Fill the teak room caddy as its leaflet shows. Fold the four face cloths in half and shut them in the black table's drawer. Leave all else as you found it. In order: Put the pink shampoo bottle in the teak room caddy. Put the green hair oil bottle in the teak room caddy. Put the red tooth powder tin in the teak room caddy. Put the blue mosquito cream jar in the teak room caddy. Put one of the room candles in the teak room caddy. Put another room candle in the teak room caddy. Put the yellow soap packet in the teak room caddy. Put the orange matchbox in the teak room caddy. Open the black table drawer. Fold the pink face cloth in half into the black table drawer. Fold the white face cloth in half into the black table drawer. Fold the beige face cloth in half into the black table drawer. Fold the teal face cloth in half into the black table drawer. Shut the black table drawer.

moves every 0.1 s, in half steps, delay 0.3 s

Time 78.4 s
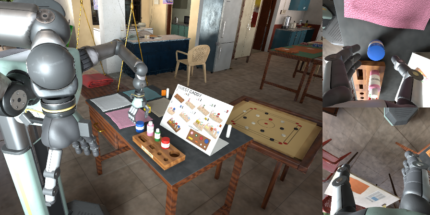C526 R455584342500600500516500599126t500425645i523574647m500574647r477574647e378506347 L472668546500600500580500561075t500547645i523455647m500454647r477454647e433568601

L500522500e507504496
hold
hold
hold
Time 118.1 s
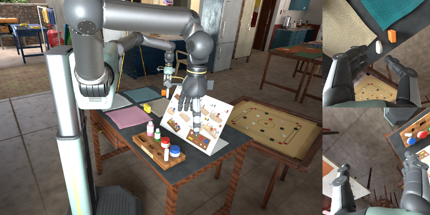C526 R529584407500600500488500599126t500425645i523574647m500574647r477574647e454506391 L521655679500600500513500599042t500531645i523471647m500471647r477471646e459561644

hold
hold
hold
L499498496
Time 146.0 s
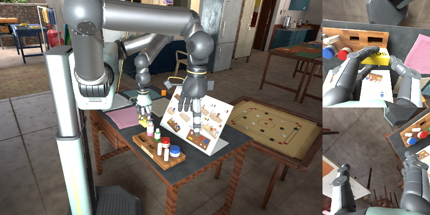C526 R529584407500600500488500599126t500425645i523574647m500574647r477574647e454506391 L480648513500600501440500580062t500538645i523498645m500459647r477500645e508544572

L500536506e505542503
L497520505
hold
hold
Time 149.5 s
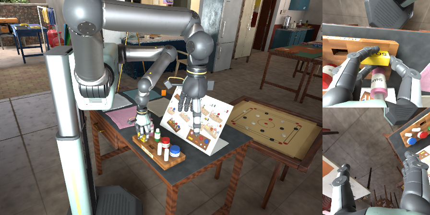C526 R529584407500600500488500599126t500425645i523574647m500574647r477574647e454506391 L479674512500600500440500580062t500538644i523498645m500459646r477500645e513567567

hold
Lt500496500m500506500
Lt500498500m500502500
Lt500501500m500499500
Li500499500r500499500
Lt500501500i500498500r500498500
Lt500501500m500499500
Lt500503500i500496500m500497500r500496500
Lt500507500i500491501m500494500r500491501
Lt500509500i500484501m500491500r500484501
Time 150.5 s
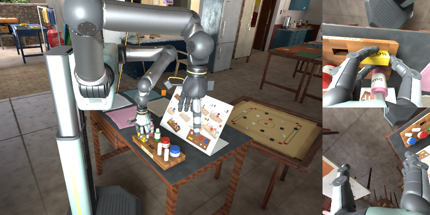C526 R529584407500600500488500599126t500425645i523574647m500574647r477574647e454506391 L479674512500600500440500580065t500540645i523497645m500457646r477499645e513567567

Lt500511500i500479501m500490500r500483501
Lt500512500i500478501m500489500r500481501
Lt500512500i500478501m500489500r500478501
Lt500508500i500480500m500493500r500477500
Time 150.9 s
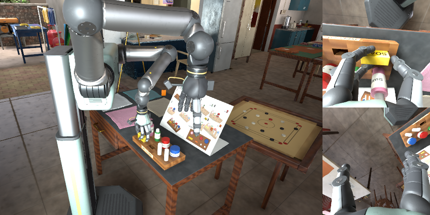C526 R529584407500600500488500599126t500425645i523574647m500574647r477574647e454506391 L479674512500600500440500580079t500546645i523486646m500450647r477487646e513567567

Lt500503500i500483500m500498500r500480500
Lt500499500m500501500r500487500
Lm500502500
Lt500498500m500503500
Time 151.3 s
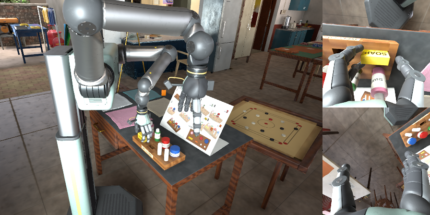C526 R529584407500600500488500599126t500425645i523574647m500574647r477574647e454506391 L479674512500600500440500580101t500558645i523457647m500439647r477459647e513567567

Lt500497500m500503500
Lt500497500m500503500
Lt500497500m500503500
Lt500497500m500503500
L496492501t500497500m500503500
L496470501t500497500m500503500
L496446499t500497500m500503500
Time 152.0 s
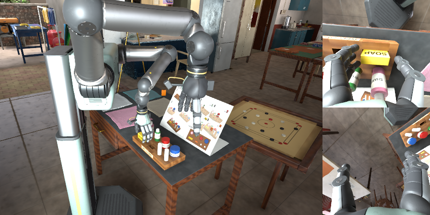C526 R529584407500600500488500599126t500425645i523574647m500574647r477574647e454506391 L479674512500600500440500580092t500554645i523452647m500444647r477453647e513567567

L496426501m500503500
L499412504m500503500
L504406514500498500500m500503500e483426538
L506418517m500503500e479432539
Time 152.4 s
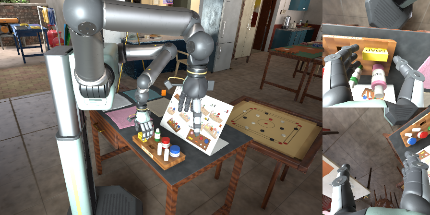C526 R529584407500600500488500599126t500425645i523574647m500574647r477574647e454506391 L479668512500600500440500580087t500551645i523452647m500447647r477453647e513563567

L503456512m500503500
L499488504
hold
hold
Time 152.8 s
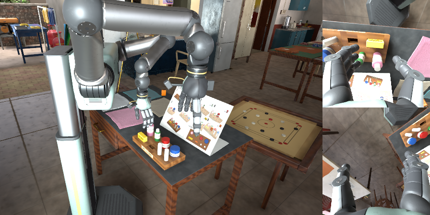C526 R529584407500600500488500599126t500425645i523574647m500574647r477574647e454506391 L480649514500600500439500579082t500550645i523452647m500450647r477453647e509548574

hold
L505490519500502500500m500501500
L514482540500506500500t500496500i500504500m500505500r500504500
L521484558500508500500t500492500i500507500m500508500r500507500
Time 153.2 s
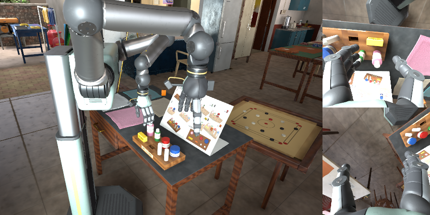C526 R529585407500600500488500599126t500425645i523574647m500574647r477574647e454506391 L480648514500600500439500579081t500550645i523452647m500452647r477453647e508546575

L527488573500508500500t500489500i500510500m500510500r500510500
L530490583499510498500t500490500i500511500m500511500r500511500
L532490593499510498500t500492500i500511500m500512500r500512500e448492609
L532492599502510499500t500491500i500510500m500510500r500506500e436478603
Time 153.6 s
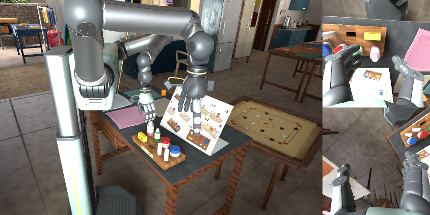C526 R529584407500600500488500599126t500425645i523574647m500574647r477574647e454506391 L484645523500600500443500582070t500546645i523457647m500457647r477457647e504545590

L533494601502508499500t500495500i500505500m500505500r500505500e428482597
L530496600500508500500t500495500i500504500m500503500r500504500e425502594
L528496598500510500500t500495500e424516590
L525498595502510499500t500497499i500503499m500502499r500502499e429518576
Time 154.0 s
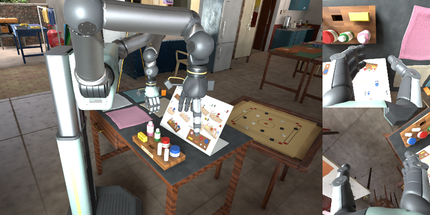C526 R529584407500600500488500599126t500425645i523574647m500574647r477574647e454506391 L492643543500600500449500586048t500535645i523469647m500470647r477468647e491542613

L521500590502508499500t500499500i500501500m500501500r500501500e434522563
L516500587502508499500t500499500i500501500r500501500e434524556
L513500588502510499500t500496500i500502500m500501500r500502500e433524551
L509500589502510499500t500499500i500500499m500500501r500500499e431522545
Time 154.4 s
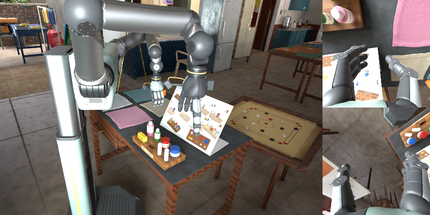C526 R529584407500600500488500599126t500425645i523574647m500574647r477574647e454506391 L498643564500600499454500589041t500531645i523472647m500472646r477472647e474546631

L507502591502508499500t500499500i500499500m500499500r500499500e433522538
L507502591502508499500i500499500m500499500r500499500
L507502589502508499500
L505504590502508499500
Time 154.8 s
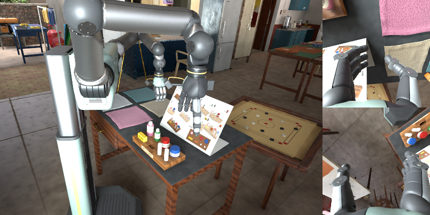C526 R529584407500600500488500599126t500425645i523574647m500574647r477574647e454506391 L501643581500600499460500592039t500529645i523473647m500472647r477473646e462550640

L506504587502508499500
L507504589502506499500m500501500
L507504589502506499500e465516509
L507504591500506500500e470506506
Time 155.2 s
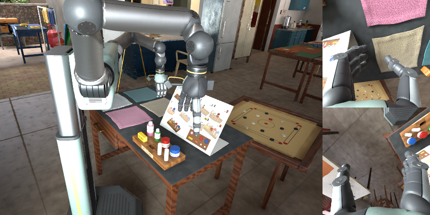C526 R529584407500600500488500599126t500425645i523574647m500574647r477574647e454506391 L503644603500600499466500594040t500529645i523472647m500471647r477472646e445558647

L509504589500506500500e478502504
L507506589502506499500e484504502
L505508590e485510504
L505508590502504499500e494506502
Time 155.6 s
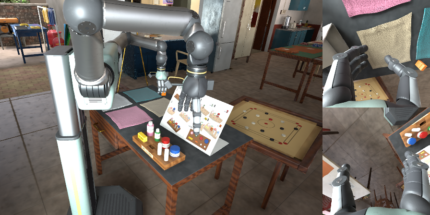C526 R529584407500600500488500599126t500425645i523574647m500574647r477574647e454506391 L505646623500600499470501595039t500529645i523472647m500472647r477472646e438561649

L504510588502506499500
L506510587502506499500
L506512587502506499500
L506512585502506499500
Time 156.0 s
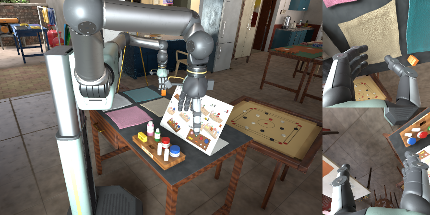C526 R529584407500600500488500599126t500425645i523574647m500574647r477574647e454506391 L506647641499600499473501596039t500529645i523472647m500472647r477472646e436563650

L505514583502506499500
L505516583502504499500
L507516581502504499500
L509520580502506499500
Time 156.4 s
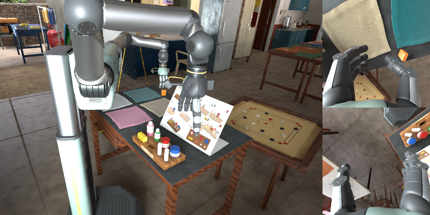C526 R529584407500600500488500599126t500425645i523574647m500574647r477574647e454506391 L508650660500600499478501598039t500529645i523472647m500472647r477472646e438563649

L508526577e555516488
L506534569502502499500e555528488
L505538559502502499500e559532482
L505530544e553530482
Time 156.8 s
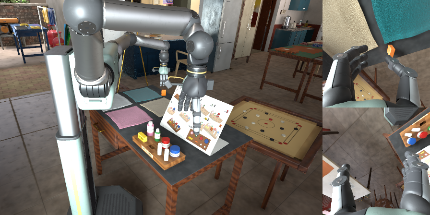C526 R529584407500600500488500599126t500425645i523574647m500574647r477574647e454506391 L510655679499600499482501598039t500529645i523472647m500472647r477472646e447562648

L502522531502502499500
L500508515
L499500504
hold
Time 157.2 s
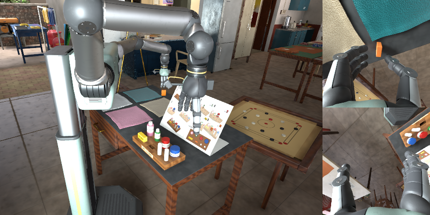C526 R529584407500600500488500599126t500425645i523574647m500574647r477574647e454506391 L512663692499600499483500599039t500529645i523472647m500472647r477472646e459568644

hold
hold
hold
L498498494
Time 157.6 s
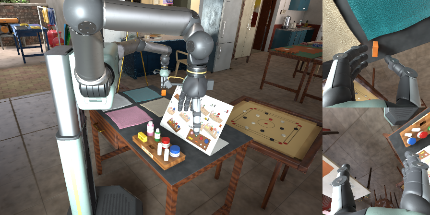C526 R529584407500600500488500599126t500425645i523574647m500574647r477574647e454506391 L512664694500600500484500599039t500529645i523472647m500472647r477472646e462570643

hold
L497496495
hold
hold
hold
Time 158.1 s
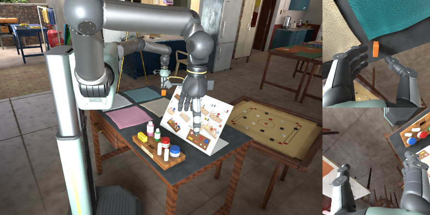C526 R529584407500600500488500599126t500425645i523574647m500574647r477574647e454506391 L512664694500600500484500599039t500529645i523472647m500472647r477472646e461570643

L498508499
L499518498
L499528498
L499532498
L499532498499500498500
